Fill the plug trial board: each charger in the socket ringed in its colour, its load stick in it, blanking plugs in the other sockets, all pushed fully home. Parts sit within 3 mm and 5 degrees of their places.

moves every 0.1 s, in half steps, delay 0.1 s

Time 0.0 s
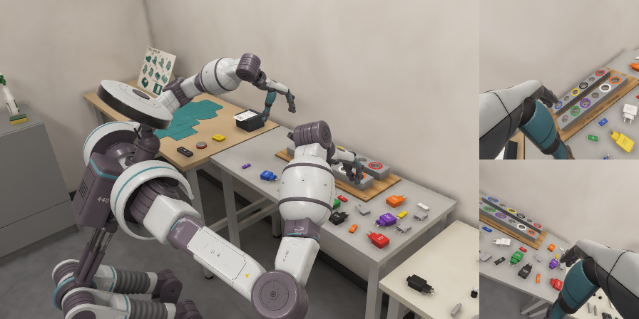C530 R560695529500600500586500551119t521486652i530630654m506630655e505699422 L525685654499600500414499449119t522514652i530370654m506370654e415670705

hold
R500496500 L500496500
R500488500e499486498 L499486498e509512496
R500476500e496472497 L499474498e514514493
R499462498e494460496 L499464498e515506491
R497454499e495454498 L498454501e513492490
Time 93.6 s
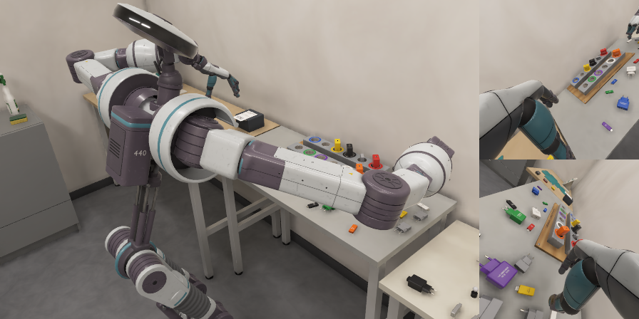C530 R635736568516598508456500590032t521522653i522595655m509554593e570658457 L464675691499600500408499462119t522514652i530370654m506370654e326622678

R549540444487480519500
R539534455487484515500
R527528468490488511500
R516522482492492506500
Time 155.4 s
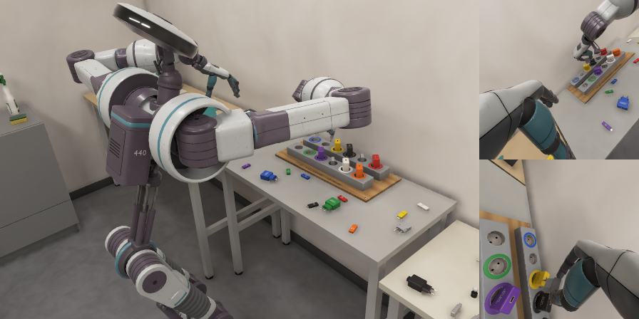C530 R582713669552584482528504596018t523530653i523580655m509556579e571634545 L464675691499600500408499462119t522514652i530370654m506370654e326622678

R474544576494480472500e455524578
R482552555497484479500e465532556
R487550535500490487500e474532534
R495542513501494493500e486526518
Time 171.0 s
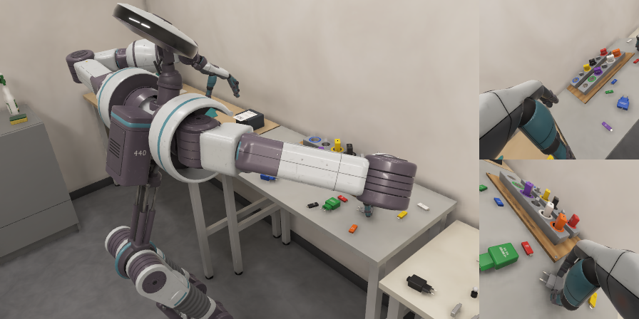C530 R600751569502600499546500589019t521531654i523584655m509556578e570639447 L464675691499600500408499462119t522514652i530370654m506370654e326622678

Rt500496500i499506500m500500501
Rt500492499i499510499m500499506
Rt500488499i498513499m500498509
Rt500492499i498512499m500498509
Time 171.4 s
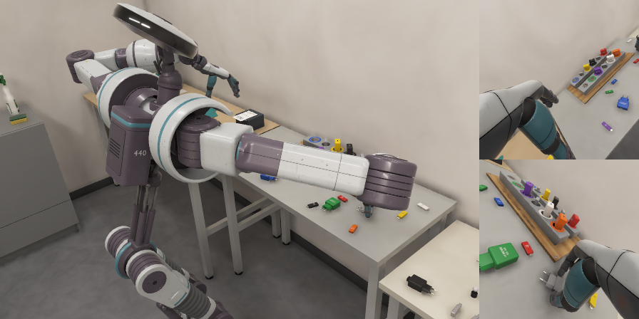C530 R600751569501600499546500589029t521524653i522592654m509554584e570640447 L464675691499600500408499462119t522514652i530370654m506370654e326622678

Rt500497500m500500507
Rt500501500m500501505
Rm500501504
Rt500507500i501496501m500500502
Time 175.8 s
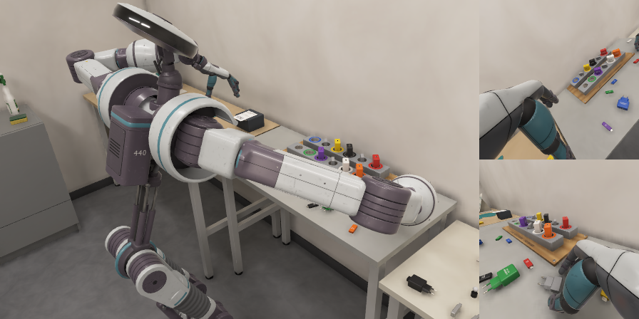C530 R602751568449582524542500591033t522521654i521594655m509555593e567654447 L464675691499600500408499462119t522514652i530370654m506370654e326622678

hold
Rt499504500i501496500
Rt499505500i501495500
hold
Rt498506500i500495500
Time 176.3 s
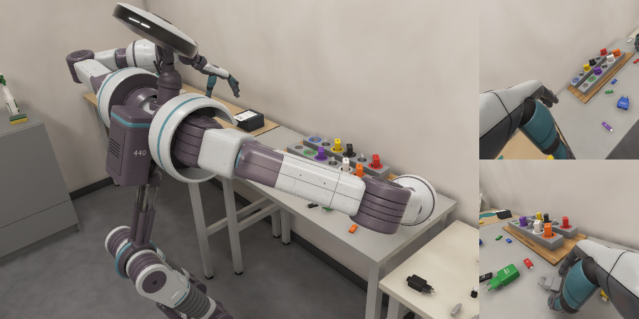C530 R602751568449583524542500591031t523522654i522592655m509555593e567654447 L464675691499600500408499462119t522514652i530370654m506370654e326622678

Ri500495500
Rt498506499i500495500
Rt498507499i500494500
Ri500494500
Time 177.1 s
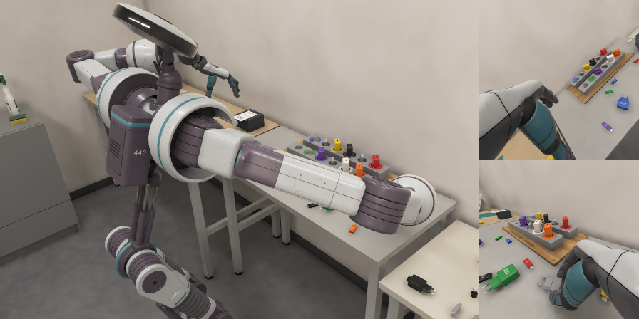C530 R602751568449583524543500591018t523530654i523582656m509555592e567654447 L464675691499600500408499462119t522514652i530370654m506370654e326622678

Rt500519495i503481494
R498506501m500500496
Rt500520495i503481495m500500496
Rm500500496
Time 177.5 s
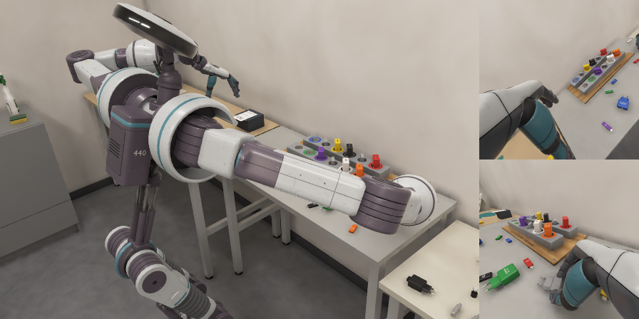C530 R602751568449583524542500591017t523531653i523581655m509555589e567654447 L464675691499600500408499462119t522514652i530370654m506370654e326622678

Rm500500496
hold
Rm500500496
hold
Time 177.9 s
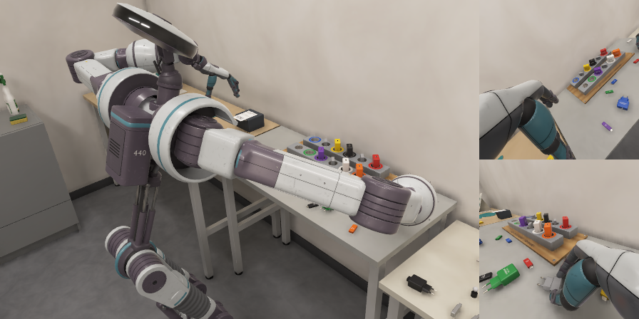C530 R602751568449583524542500591017t523531653i523580655m509555584e567654447 L464675691499600500408499462119t522514652i530370654m506370654e326622678

R498502501m500500496
R497494504
R494480507498500496500
R491462518497498495500t501517496i503484495m500501499e505468497
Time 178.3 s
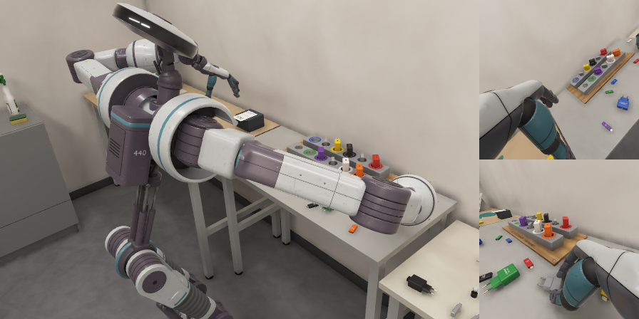C530 R602751568449583524542500591017t522531653i523581655m509555580e567654447 L464675691499600500408499462119t522514652i530370654m506370654e326622678

R480442538495496485500t501511498i501489497m500501499e511452506
R467434562492496477500t501510498i501490498e519438517
R456434580486494471500t501512497i501488497
R451444589486492469500t502515497i502485496
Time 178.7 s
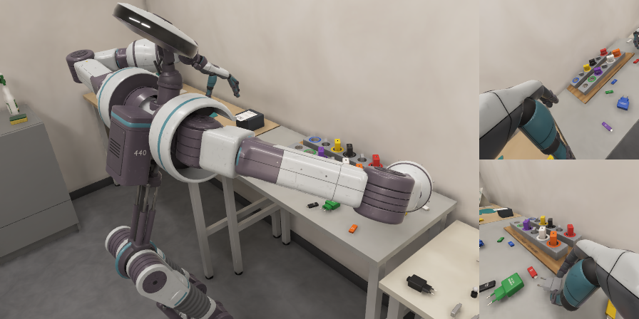C530 R599741575456588520541499591018t522531653i523581655m509556578e569645447 L465675691499600500408499462119t522514652i530370654m506370654e326622678

R452450595485492467500t502517496i503483495
R450460592485494467500t502519495i503481494
R448464593486494465500t502520495i503481494e529434595
R448466593486492465500e524454595
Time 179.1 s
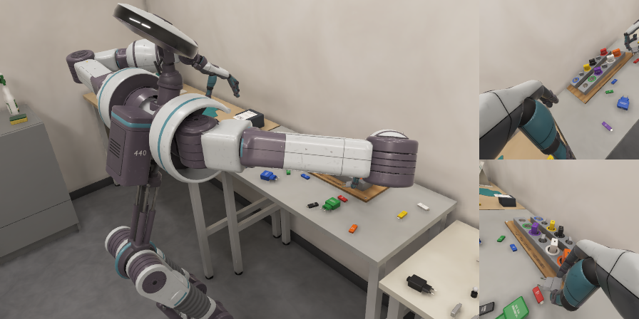C530 R590732593476597509536501593017t522531653i523581655m509556578e575631461 L464675691499600500408499462119t522514652i530370654m506370654e326622678

R448468597487492462500e522474603
R448472597487492462500
R447470600488492461500
R446474598487494462500e508490626
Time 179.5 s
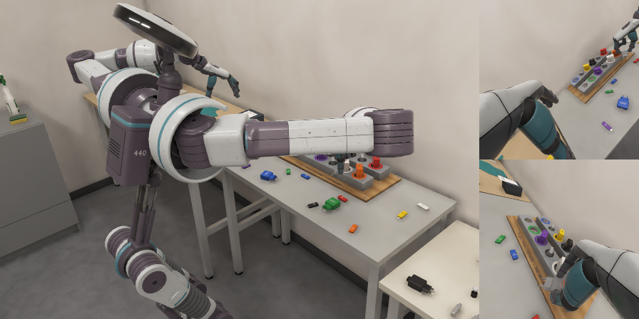C530 R581725611501600499531500595017t522531653i523581655m509556578e580624481 L464675691499600500408499462119t522514652i530370654m506370654e326622678

R445478599486494460500e502486641
R446478601488492459500e494482647
R446482601488492461500e485486646
R445484599488492461500e475486649
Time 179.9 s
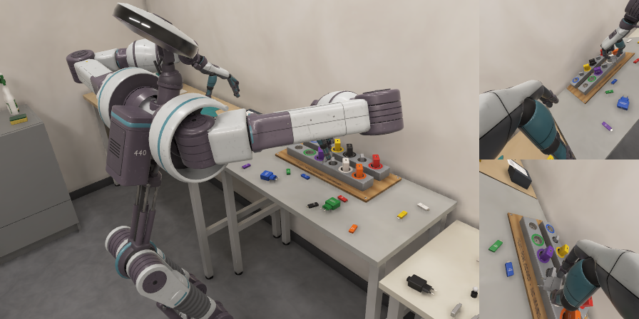C530 R571720631528596492527501596017t522531653i523581655m509556578e581622507 L464675691499600500408499462119t522514652i530370654m506370654e326622678

R446486598490492460500e463488652
R446492596490492460500e454492652
R446494598490492460500e444494650
R446496598489492459500t503520495e437508644
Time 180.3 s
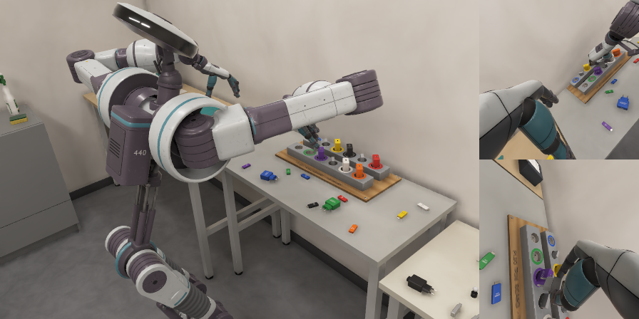C530 R561716650552584488522501598017t522531653i523581655m509556578e574619537 L464675691499600500408499462119t522514652i530370654m506370654e326622678

R448502597491492458500e438540626
R447510595492492460500e433558617
R451524589491494462500e433576602
R457532582493494466500e430570595
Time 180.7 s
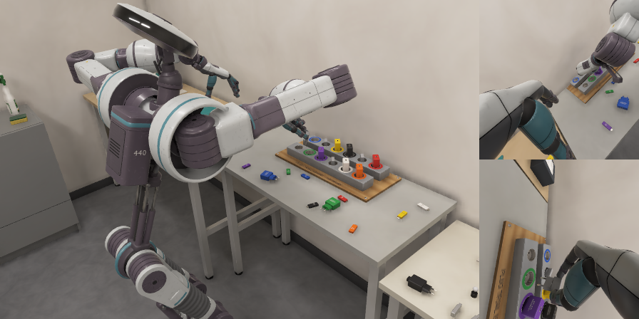C530 R552716670574566487517501599017t523531653i523581655m509556578e562625563 L464675692499600500408499462119t522514652i530370654m506370654e326622678

R465546563494494474500e440570570
R477550541498496481500e460572541
R491544519499498487500e480570514
R498538505e493558499
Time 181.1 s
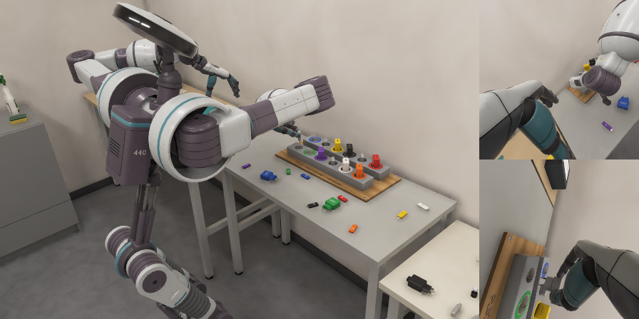C530 R544723684586550487514501599017t523531653i523581655m509556578e549642579 L464675692499600500408499462119t522514652i530370654m506370654e326622678

R503520501e499532494
Rt502514497i502487497e502514495
R501504497t502509498i501492498
hold
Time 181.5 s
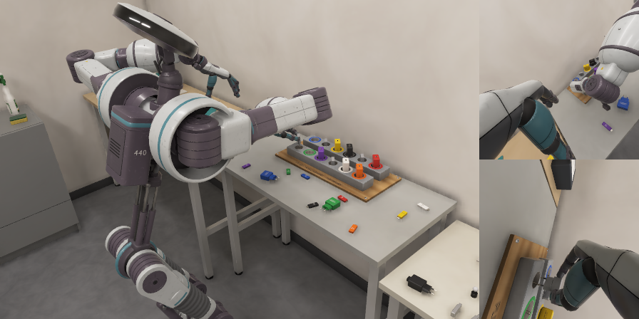C530 R544726685587549488514501599017t523531653i523581655m509556578e549646578 L465675691499600500408499462119t522514652i530370654m506370654e326622678

hold
hold
hold
hold
R502500499500500504500
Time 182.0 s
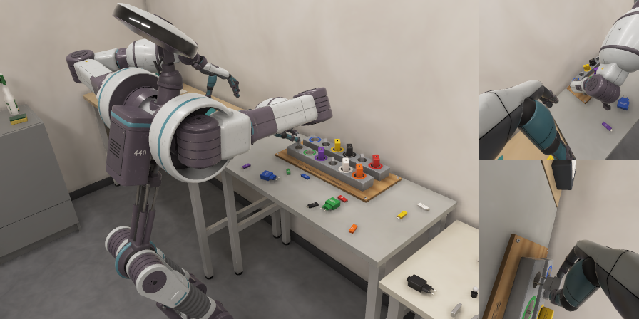C530 R544726685587548488514501599018t524531653i523581655m509556578e549646578 L464675691499600500408499462119t522514652i530370654m506370654e326622678

R502502499500498509500
R504508498500498513500
R504516498501498515500
R504526498
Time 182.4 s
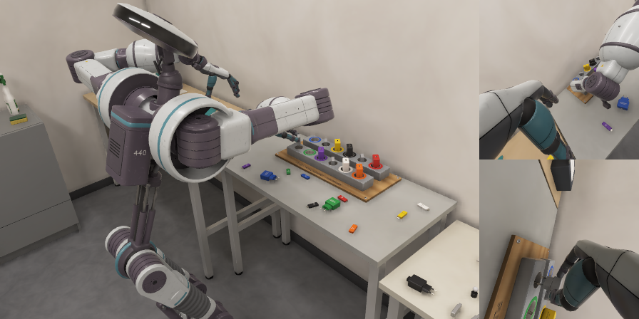C530 R545727684584553488513502599018t524531653i523581655m509556578e551646576 L464675691499600500408499462119t522514652i530370654m506370654e326622678

R502534499
R500534500
R498526501
R499516498t500510498i501490498e495504504
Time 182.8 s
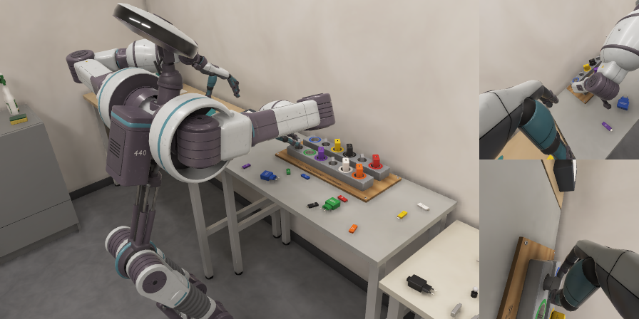C530 R545733684582556488512502599018t523531653i523581655m509556578e551650575 L464675691499600500408499462119t522514652i530370654m506370654e326622678

Rt501512498i502488497
Rt501514497i502486496
Rt501516497i502484496
Rt502517496i503482495
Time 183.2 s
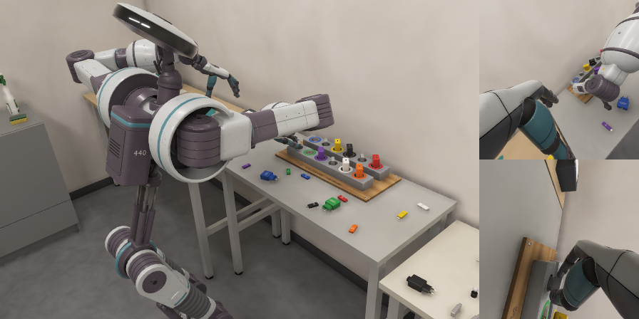C530 R545735684582556489512502599017t523532653i523581655m509556578e550651575 L464675691499600500408499462119t522514652i530370654m506370654e326622678

Rt502519495i503480494
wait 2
R501504502t501509498i501490498
Rt500499500i500499500
Ri500501500
hold
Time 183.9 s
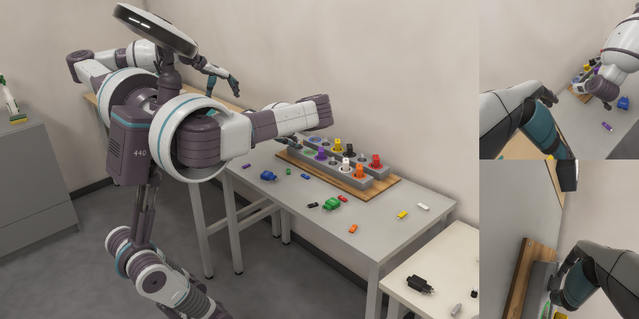C530 R545735684582556489512502599019t522530653i523582655m509556578e550651575 L464675691499600500408499462119t522514652i530370654m506370654e326622678

R502502499t501500500i500501500
R502498499t501499500
R501486497t500495500i499505500m500500501
R498474492t499491500i499510499m500499506
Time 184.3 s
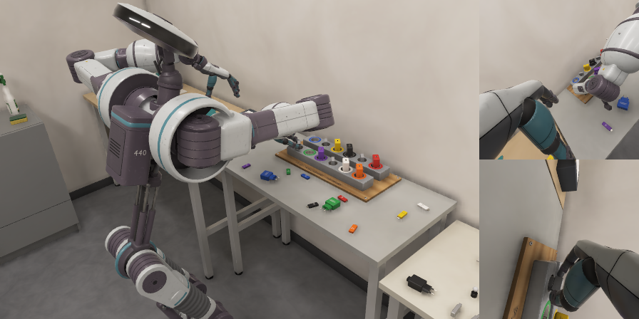C530 R545735684582556489512503599021t523529653i522585655m509556578e551651575 L464675691499600500408499462119t522514652i530370654m506370654e326622678

R498464472503500501500t499491500i499511499m500499507
R498468454t499495500i499507499m500500507
R499488452502502499500t499499500i499502500m500500507e525486473
R499508465m500500507e511498486
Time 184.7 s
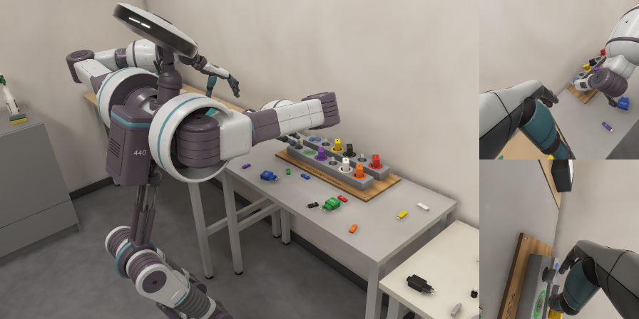C530 R545729677582557490512501599034t522521653i521595654m509555587e556647569 L464675691499600500408499462119t522514652i530370654m506370654e326622678

R498524481i500499500e502508495
R500524496m500500503
R500524500
R499526498
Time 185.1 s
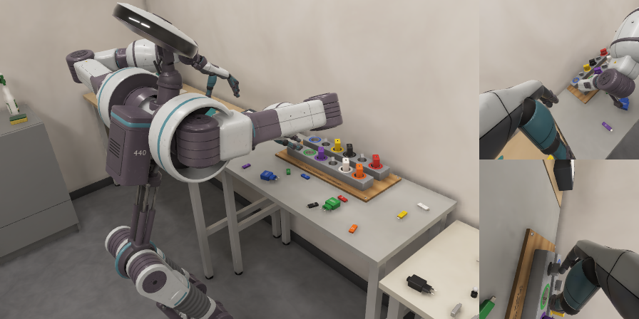C530 R545732675582556489513500599034t521521653i521596654m509555592e556648569 L464675691499600500408499462119t522514652i530370654m506370654e326622678

R499522498
Ri501497500
hold
Ri501497500
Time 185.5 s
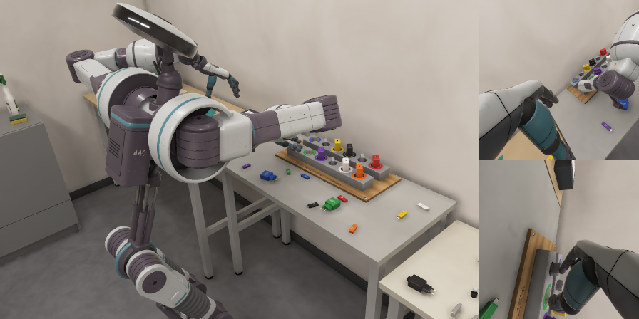C530 R545733675582556490513499599033t521521653i521595654m509555592e555650569 L464675691499600500408499462119t522514652i530370654m506370654e326622678

hold
Ri500497501
hold
hold
hold
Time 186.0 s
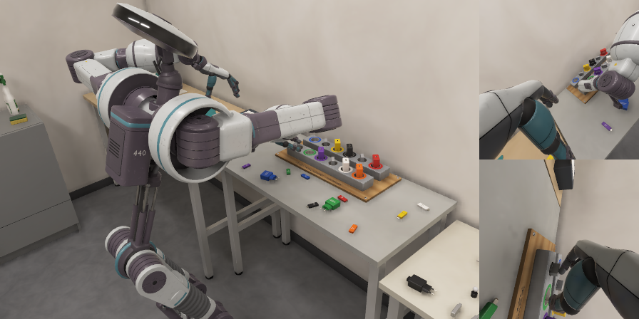C530 R545733675582556490513498599033t521521653i521594655m509555592e555650569 L464675691499600500408499462119t522514652i530370654m506370654e326622678

R497518499i501498500
R497522499
Ri501498499
hold
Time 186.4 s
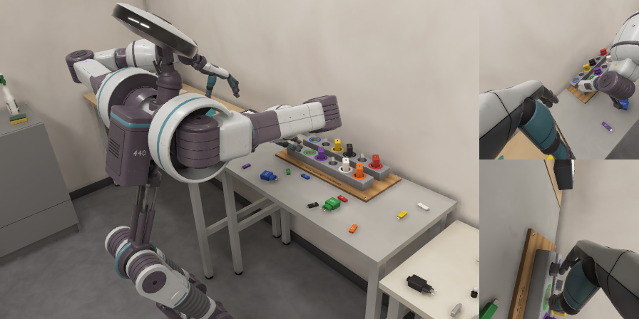C530 R545733675583555490513498599033t521521653i521594655m509555592e555650569 L464675691499600500408499462119t522514652i530370654m506370654e326622678

hold
hold
hold
R497508499t500497500i501501500
R500492496492498506500i501502500
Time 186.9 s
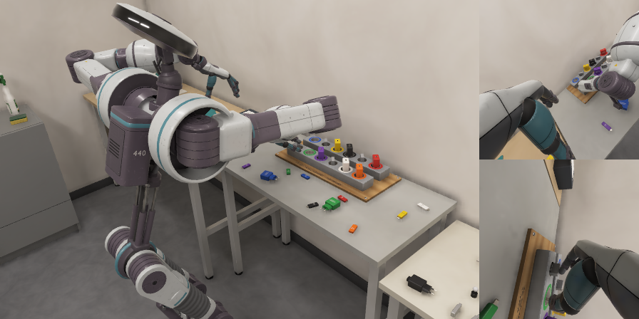C530 R545733674583555490514497599033t521521653i521594654m509555593e555650569 L464675691499600500408499462119t522514652i530370654m506370654e326622678

R504462485494498511500e526462475
R512434468498498519500i501501500e544446448
R522426439502498532500e567444407
R533444410502498543500i499501500e580460365
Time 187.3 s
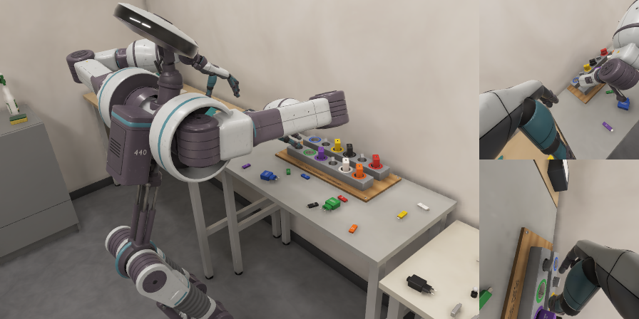C530 R546724669575565491512501599037t521519653i522597654m509555593e563642559 L464675692500600500408500462119t522514652i530370654m506370654e326622678

R541468390504496551500e583476333
R546490386506494555500e571488317
R545508384505492557500e557496310
R542514387503488558500e541496313
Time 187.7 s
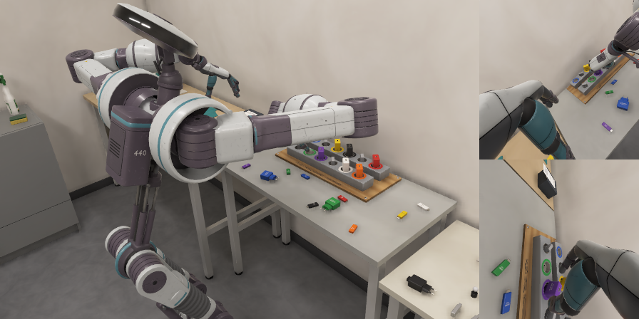C530 R552721649552585495508501600037t521519653i521597654m509555593e575639534 L465675691500600500407500462119t522514652i530370654m506370654e326621678

R540524386500482557500e525492323
R541526390501480555500e512482342
R538526403500480551500e502484371
R534528413497480546500e496510396
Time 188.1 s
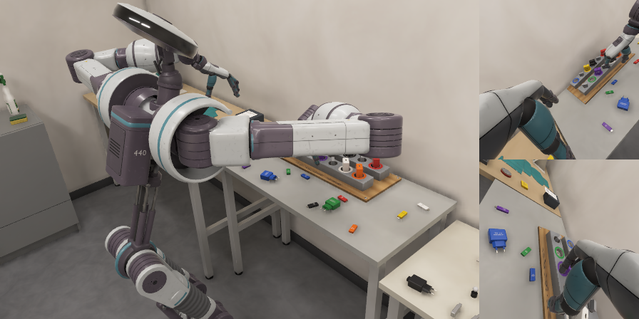C530 R559726627519598499495501600037t521519653i521597654m509555593e581637499 L464675691500600500408500462119t522514652i530370654m506370654e326621678

R532526423495478542500e490540412
R531530424494476540500e485568425
R531528426493474541500e482578442
R533532419489470543500
